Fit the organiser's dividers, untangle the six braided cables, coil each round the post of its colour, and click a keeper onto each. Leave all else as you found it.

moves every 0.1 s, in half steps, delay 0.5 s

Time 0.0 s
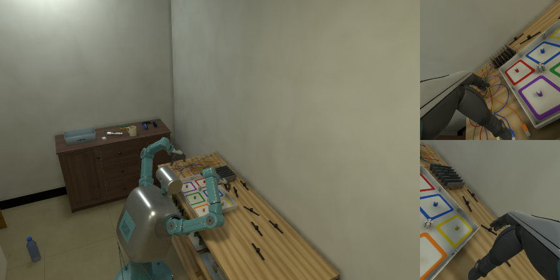C527 R528798638500600500583500556096t515488623i521606624m504606625e517798571 L448805739500600500417500444096t515512623i521394624m504394625e384801762

hold
R500498500 L500498500
R498492499e502496504 L498492499e504496500
R497484498e503492507 L498484499e506492501
R497478498e503486507 L497478498e507486500
R498472499e499480506 L498472499e504480498
R498466499501500498500e497472505 L498466499501500498500e502472497
R498458499e493466503 L498460499e499466494
R498452499e492460505 L498452499e500460493
R500448500e490456508 L498448499e502456489
R500446500e490456508 L500446500e502454489
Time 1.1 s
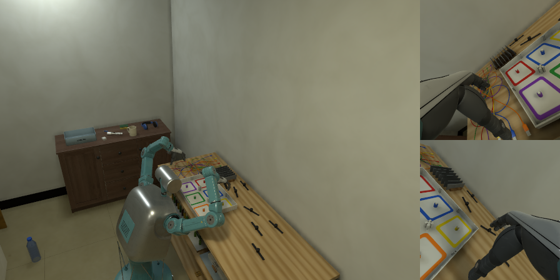C527 R528795638500600500583500556096t515488623i521606624m504606625e518796572 L448802739500600500417500444096t515512623i521394624m504394625e385800762

R498450499e488456504 L500450500e499456490
R498452499e489456503 L500452500e497458489
R500456500e490460501 L500456500e496460491
R502458501e488460500 L500456500e494458491
R500458500e488458500 L498456499e494458491
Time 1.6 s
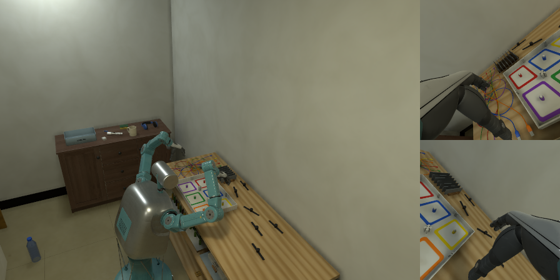C527 R527783637501600501583499556096t515488623i521606624m504606625e516787573 L447790739501600500417501444096t515512623i521394624m504394625e385790760

R500454500e488458500 L500456500e495458490
R500458500e488460500 L500458500e494460491
R500460500e490462501 L500462500e495462492
R500458500e490460501 L501458498e496460491
R500456500e488458500 L500456500e496458491
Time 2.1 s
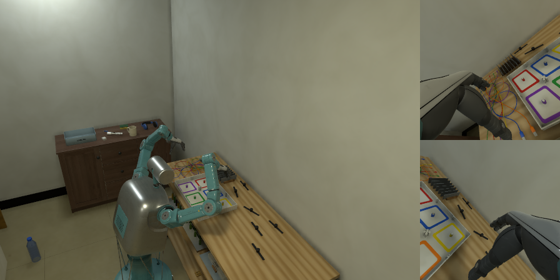C527 R527769637501600500583499556096t515488623i521606624m504606625e512773574 L447776739500600500417501444096t515512623i521394624m504394625e384777757

R500456500e487456502 L500454500e496458491
R500456500e489458503 L500456500e496460491
R500458500e490460501 L500458500e496460491
R500460500e490460501 L500460500e495460492
R500460500e490460501 L502460501e495460492
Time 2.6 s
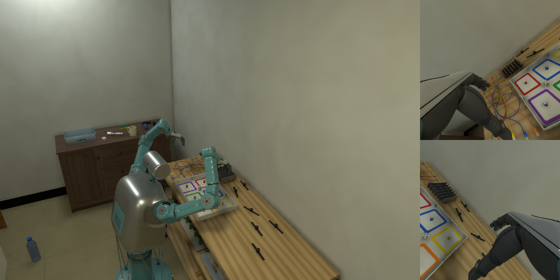C527 R527759637501600500583499556096t515488623i521606624m504606625e510764575 L447767738500600500417501444096t515512623i521394624m504394625e384768755

R502460501e490460501 L502460501e495460492
R502456501e489458503 L500456500e496458491
R500458500e490460501 L500458500e496460491
R500460500e492462502 L500460500e498462492
R502462501e492462502 L502462501e497462493
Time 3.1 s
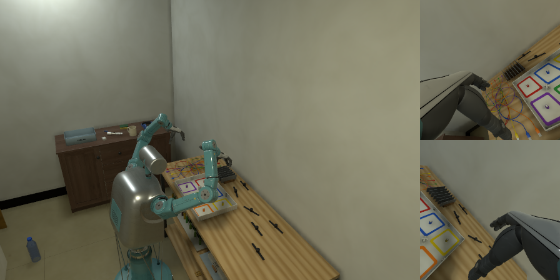C527 R527748637501600500583499556096t515488623i521606624m504606625e507754575 L447755738500600500417501444096t515512623i521394624m504394625e383758753

R501458503e491458504 L502458501e498460492
R499458502e491458504 L500458500e498460492
R500460500e492460502 L500460500e498462492
R501462498e492464502 L500462500e499464494
R502464501e493464503 L502464501e499464494
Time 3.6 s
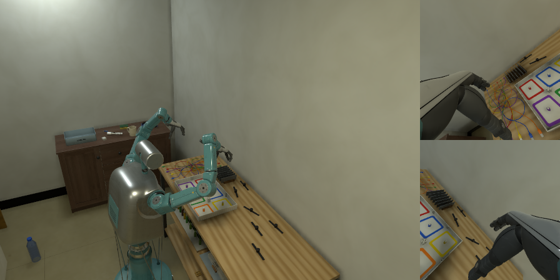C527 R527737637501600500583499556096t515488623i521606624m504606625e504743575 L447744739500600500417501444096t515512623i521394624m504394625e382747751

R502460501e493460503 L502460501e500462493
R500456500e492458505 L500456500e501458491
R500458500e492460505 L500458500e500460493
R502460501e492460505 L502460501e501462494
R502462501e493460503 L502460501e501462494
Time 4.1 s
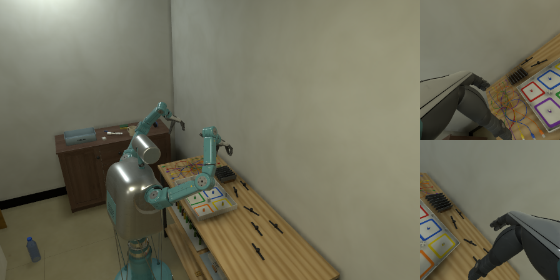C527 R527727637501600500583499556096t515488623i521606624m504606625e502733576 L447734739500600500417501444096t515512623i521394624m504394625e381737749

R500460500e493460503 L500460500e501462494
R500462500e494462506 L500462500e501462494
R502462501e494464506 L502462501e501464494
R502464501e496464507 L502464501499500502500e503466495
R502462501499500502500e496464507 L502462501e503464495
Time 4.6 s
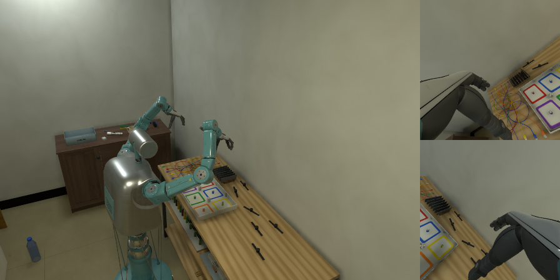C527 R528716638501600500583499556096t515488623i521606624m504606625e500723577 L448723739500600500417501444096t515512623i521394624m504394625e381727747

R500462500e497462505 L500462500e502464497
R500466500e499466502 L500466500e498466499
R502474501e499476502 L500474500e501474498
R502482501e500484504 L502482501e504484498
R502488501e500492507 L502488501e506492499
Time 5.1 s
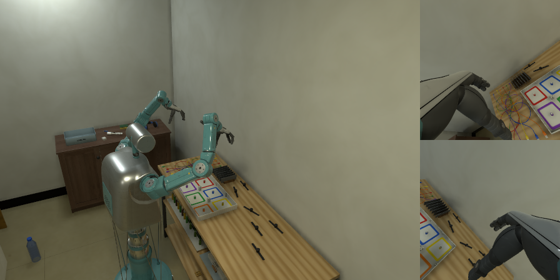C527 R528706638501600500583499556096t515488623i521606624m504606625e499713578 L448713739500600500417500444096t515512623i521394624m504394625e382718745

Re500498507 L502492501e504496500
hold
hold
hold
R500494500 L500494500
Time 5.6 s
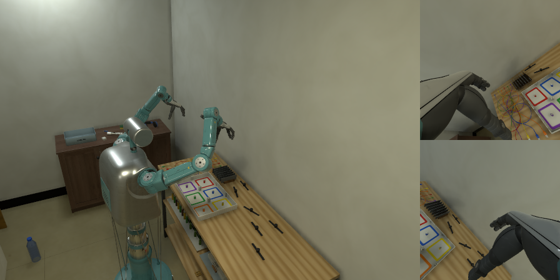C527 R528699638500600500583500556096t515488623i521606624m504606625e498706579 L448706739500600500417500444096t515512623i521394624m504394625e382710745

R498484499e500488504 L498484499e499486497
R498470499e497474505 L498470499e499472497
R498464499e496468502 L498464499e498466496
R500474500e499476502 L500474500e499476497
hold
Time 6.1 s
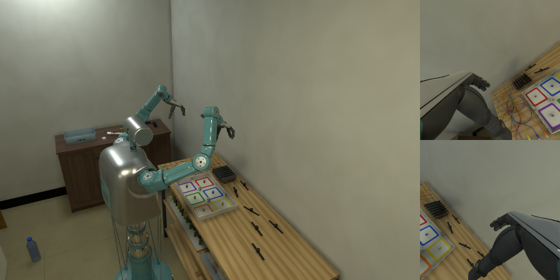C527 R528698638500600500583500556096t515488623i521606624m504606625e498705580 L448705739500600500417500444096t515512623i521394624m504394625e383710745

R503500502
L502502501
R500498500
hold
hold
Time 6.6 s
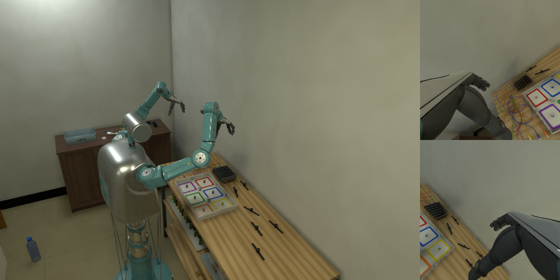C527 R528691638500600500583500556096t515488623i521606624m504606625e498700581 L448698739500600500417500444096t515512623i521394624m504394625e383704744

B500501497
B500503490
B499505481
B499507472
B499510463
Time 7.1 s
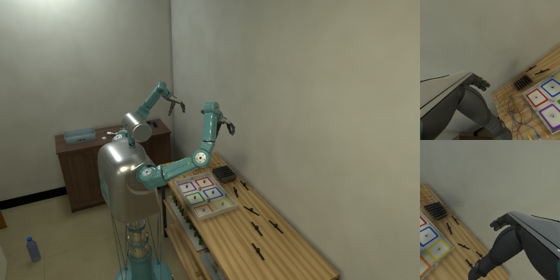C527 R528691638500600500583500556096t515488623i521606624m504606625e498700581 L448699739500600500417500444096t515512623i521394624m504394625e383704744

B499512455
B499514448
B499516441
B499518435
B499519429
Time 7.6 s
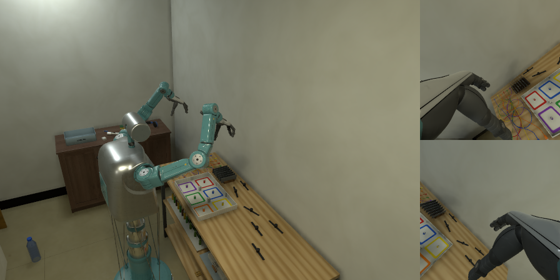C527 R527691630500600500587500550096t515488623i521606624m504606625e494700577 L454699737500600500414500450096t515512623i521394624m504394625e388704746

B500520425
B500521422
B499522420
B499522419
B499522419
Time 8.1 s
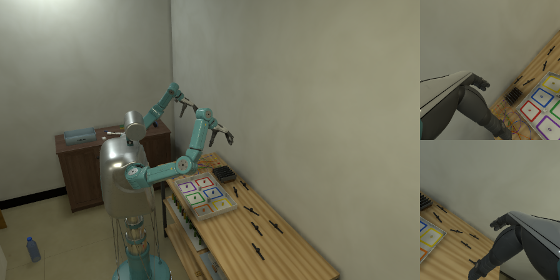C527 R521691607500600500595500530096t515488623i521606624m504606625e478700563 L473699727500600500405500470096t515512623i521394624m504394625e409704749

B499521420
B499521422
B499520425
B499519428
B499518433
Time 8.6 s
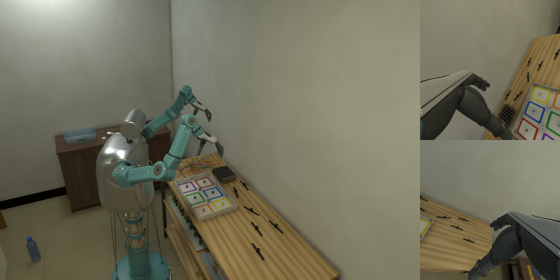C527 R505691578500600500600500500096t515488623i521606624m504606625e451700548 L494699706500600500400500499096t515512623i521394624m504394625e440704747

B499517439
B499515446
B500513453
B500510461
B499508469
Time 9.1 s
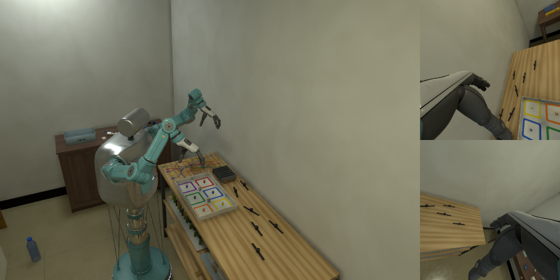C527 R480691554500600500595500470096t515488623i521606624m504606625e416700542 L509699680500600500405500530096t515512623i521394624m504394625e472704733

B499506478
B500503487
hold
hold
hold
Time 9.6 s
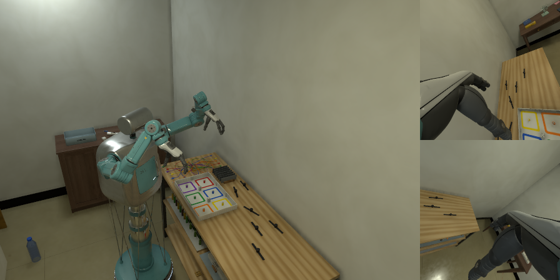C527 R465691545500600500589500455096t515488623i521606624m504606625e401700544 L514699665500600500411500545096t515512623i521394624m504394625e485704724

hold
L510504499493504503500t500499500i500501500m500501500
L523510493487510506500t500494501i500506501m500507500e501514517
L545528488475520510500t500489501i500511501m500512500e504528531
L566544484461528514500t500485501i500514501m500512500e508556540
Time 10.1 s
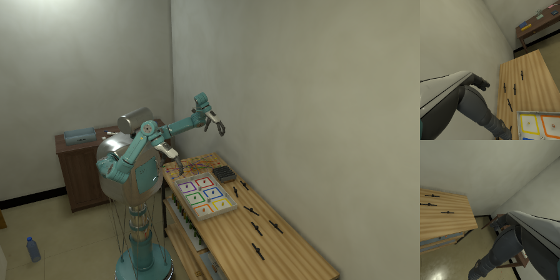C527 R461692543500600500588500452096t515488623i521606624m504606625e397700544 L514699661500600500412500548096t515512623i521394624m504394625e488704721

L583566488447534517500t500487500i500512500m500512500e512592542
L594586497441534515500t500488500i500511500m500512500e507614537
L591604516442528511500t500487500i500511500m500512500e499618544
L581614536448522508500t500487500i500511500m500512500e488604547
L564618560459512505500t500489500i500512500m500512500
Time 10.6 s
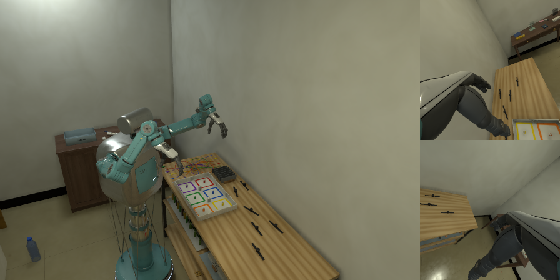C527 R461691543500600500588500452096t515488623i521606624m504606625e397700544 L522704658492598484419503559080t515501624i521406626m504405625e489710727

L551622578473502502500t500491500i500512500m500512500
L536626590488496497500t500491500i500513500m500512500
L528624595497492493500t500490500i500512500m500512500
L522622594506490487500t500490500i500507500m500505500
L520618590512490481500t500496500m500505500
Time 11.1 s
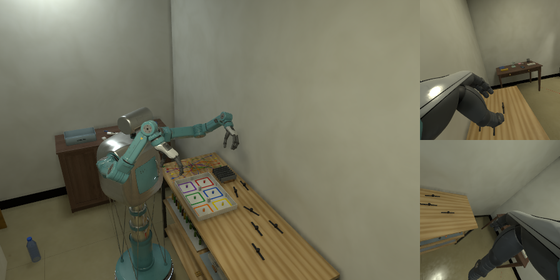C527 R461691543500600500588500452096t515488623i521606624m504606625e397700544 L541726661476581447433525570046t515483624i521422626m504422625e489733735

L519616580517494475500t500496500
L520614574522496471500t500496498i500504498m500503499e468514532
L518612570529500468500t500498500i500501500m500501500
L514612572533502466500
L508616582540506466500
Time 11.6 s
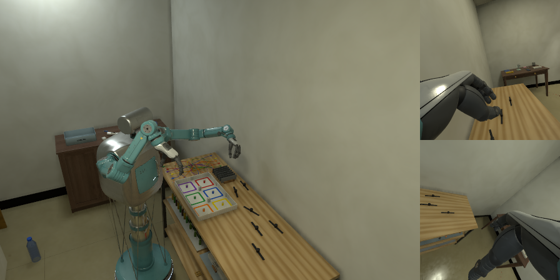C527 R461691544500600500588500452096t515488623i521606624m504606625e397700544 L550761687486580441431535564015t515469625i521439626m504438626e476750753

L503620594546508467500
L496622606553510471500
L488622615557510476500
L485610608554510481500e479500520
L485594594546510486500e484500514
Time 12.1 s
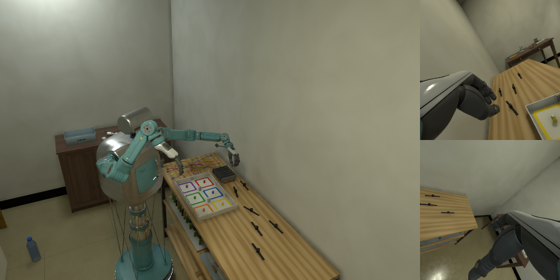C527 R461691544500600500588500452096t515488623i521606624m504606625e397700544 L555788705508591460440536571012t515467624i521440626m504440626e470753758

L488568565534508490500
L492546540522504495500
L497536517511502497500
L499532506
L500524500
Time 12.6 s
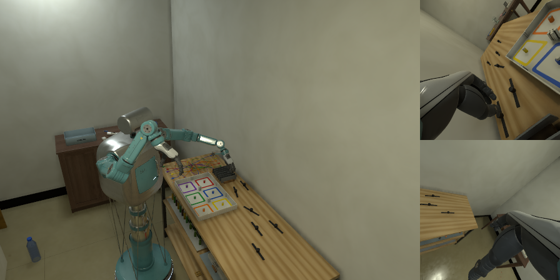C527 R461691544500600500588500452096t515488623i521606624m504606625e397700544 L553818734527596503453511588012t515467625i521440626m504440626e463756763

L501514498
L501508498
L500504500
hold
L500502500
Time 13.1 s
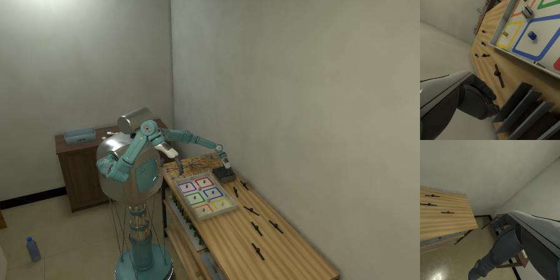C527 R461691544500600500588500452096t515488623i521606624m504606625e397700544 L551829742531594515456500590012t515467625i521440626m504440626e462759763

hold
hold
hold
L500510500
L498522499
L499528497
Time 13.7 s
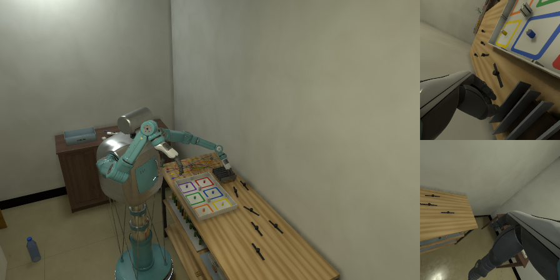C527 R461691544500600500588500452096t515488623i521606624m504606625e397700544 L551831742530594515456500590012t515467625i521440626m504440626e462761762

L501524498
L500520500
L500518500
hold
hold
L500500500
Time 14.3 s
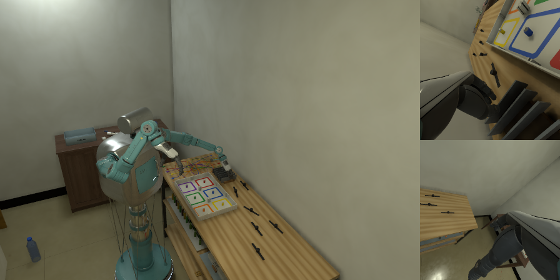C527 R461691544500600500588500452096t515488623i521606624m504606625e397700544 L551835742530594515456500590012t515467625i521440626m504440626e463763760

Lt500494500i500506500m500506500
hold
Lt500494500i500507500m500506500
Lt500494499i500506499m500505499
Lt501491497i499507497m500504498
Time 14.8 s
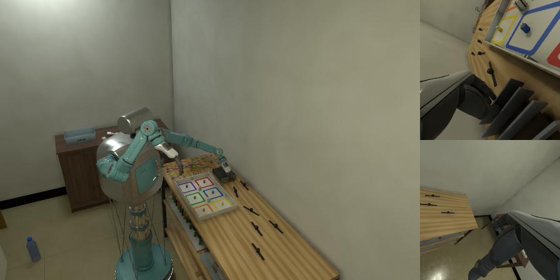C527 R461691544500600500588500452096t515488623i521606624m504606625e397700544 L552838742530594515456500590012t515467625i521440626m504440626e463765758

Lt503473487i498517491m500509495
Lt506459474i498526484m501514491
Lt507456470i495528482m501515490
Lt506457471i494527483m502515491
Lt507458472i496528483
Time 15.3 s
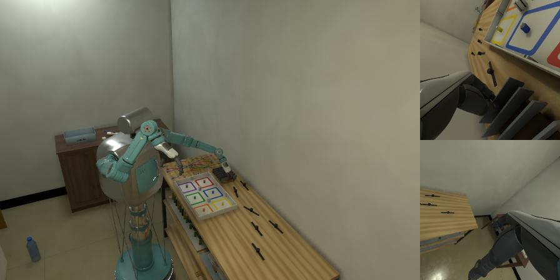C527 R461691544500600500588500452096t515488623i521606624m504606625e397700544 L551838742531594515456500590000t515462625i521447626m504446626e463765758

Li497529482
L500496500
L500482500
L500466500
L498444499
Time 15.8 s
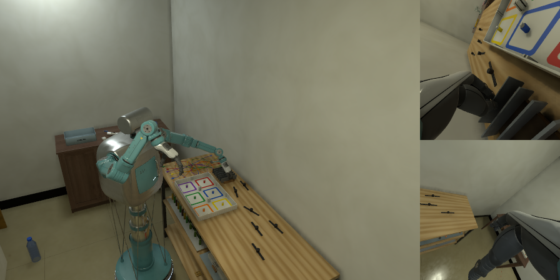C527 R461691544500600500588500452096t515488623i521606624m504606625e397700544 L551838742530594515456500590000t515458623i521448625m505447625e463765758

L497430493498504499500
L490434478498512499500
L482450461498522499500
L472468438498536499500
L463482419497548498500e504500498
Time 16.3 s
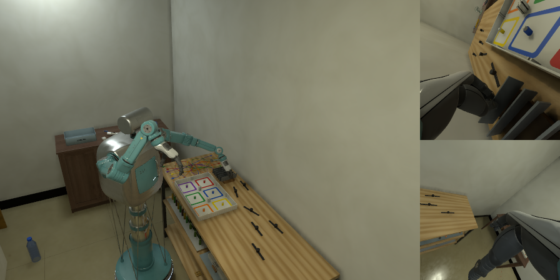C527 R461691544500600500588500452096t515488623i521606624m504606625e397700544 L551832742531594515456500590000t515458623i521448625m504447625e462761762

L456494403494556499500e508514486
L453500396494558499500
L456502393494560499500
L456502393494560499500
L456502393494560499500
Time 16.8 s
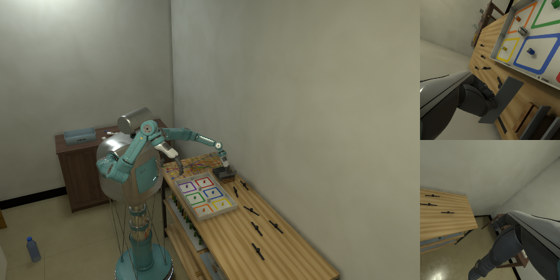C527 R461691544500600500588500452096t515488623i521606624m504606625e397700544 L546820729535594506479502598000t515458623i521448625m504447625e461755766

L454504395496560500500
L454502395496560500500
L456502393494560499500
L457504394495560497500
L458504397495558497500
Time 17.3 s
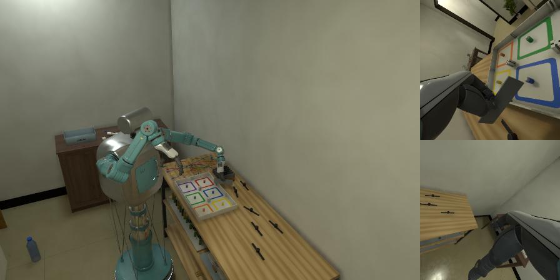C527 R461691544500600500588500452096t515488623i521606624m504606625e397700544 L535820700533593482532507594000t515458623i521448625m504447625e466763757

L462508409496550500500e531508418
L471516426497540501500
L480520448498528499500
L487520468498518499500
L494516487
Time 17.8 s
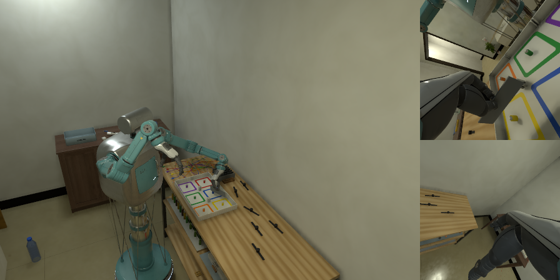C527 R461691544500600500588500452096t515488623i521606624m504606625e397700544 L524821675522591465573509568000t515458623i521448625m504447625e473770742

L499510497
hold
L500502500
hold
hold
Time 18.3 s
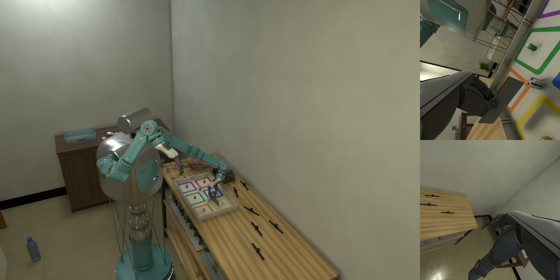C527 R461691543500600500588500452096t515488623i521606624m504606625e397700544 L518825659511590458589510544000t515458623i521448625m504447625e479772725

L502504501499502502500
L501508503498504503500
L499510502500504504500
L500512500t508459472m501516490
L500510500
L502508504
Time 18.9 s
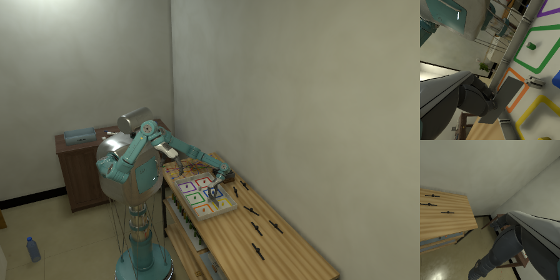C527 R461691544500600500588500452096t515488623i521606624m504606625e397700544 L518826659511590458589510544000t515458623i521448625m504447625e479772724

L504508505
L502508504502500501500
L501508503503500502500
L500508500505500503500
L499508497505500503500
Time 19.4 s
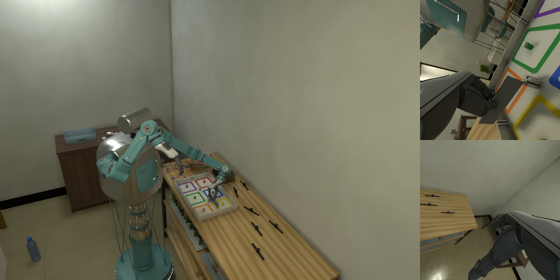C527 R461691544500600500588500452096t515488623i521606624m504606625e397700544 L518828659508590457590512542000t515459623i521448625m503447625e479772721

L495506497
L495506497503500502500
L498506496
L500508496503500502500
L503508495505500503500
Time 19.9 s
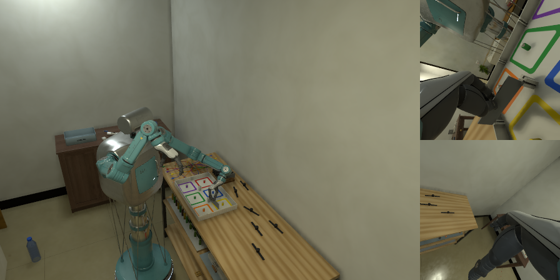C527 R461691544500600500588500452096t515488623i521606624m504606625e397700544 L518831660506591460590513542000t515459623i521448625m503447624e480772719

L505506496506500501500
hold
hold
hold
hold
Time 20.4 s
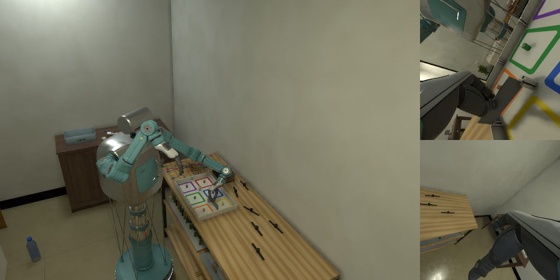C527 R461691544500600500588500452096t515488623i521606624m504606625e397700544 L518833659504593463590513543000t515459623i521448625m503447624e480771715

L500512500
L500522500
L501528498
L502524501
L500518500500498500500
L500510500
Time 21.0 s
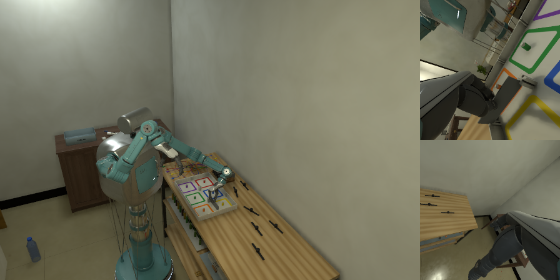C527 R461691544500600500588500452096t515488623i521606624m504606625e397700544 L518834659504593464589512543000t515459623i521448625m503447624e481771714

L501506498
hold
hold
Lt505467482i498523488m502513493
Lt502488496i499508497m501504498
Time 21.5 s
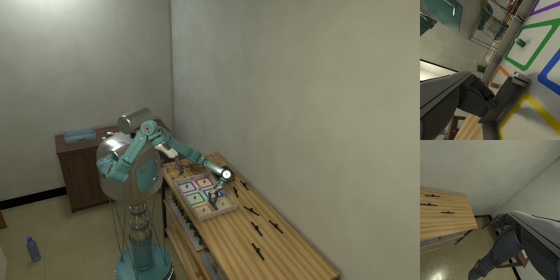C527 R461691544500600500588500452096t515488623i521606624m504606625e397700544 L518839659504593464589513543000t515459623i521448625m503447624e481772710

Lt500501500i500499500m501500500
Li500499500m501499500
L500502500t500501500i500499500m500498500
Lt500501499i500498499m500498499
Lt500504500i500495500m500495500
Lt501506500i500494499
Lt501504501i500496500m501497501
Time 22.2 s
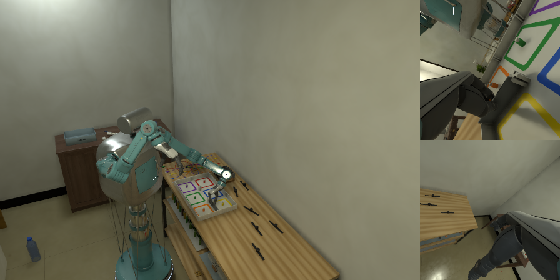C527 R461691544500600500588500452096t515488623i521606624m504606625e397700544 L518839659504593464589512543000t515460624i521447625m503446625e481771710

hold
L500498500
L500494500
L502486501
L501472506500498500500
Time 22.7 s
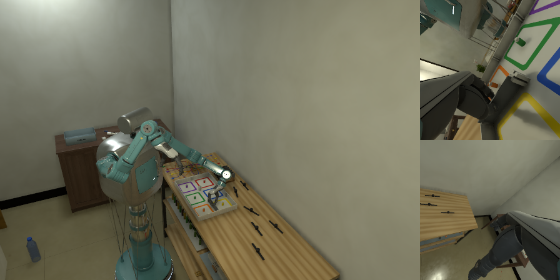C527 R461691544500600500588500452096t515488623i521606624m504606625e397700544 L518839659504593464589512544008t515464623i521441625m503441625e481772710

L504460512500494500500
L511456532500484500500
L517460553502474501500
L526470580503460499500e480494601
L532484597504450498500e472490610
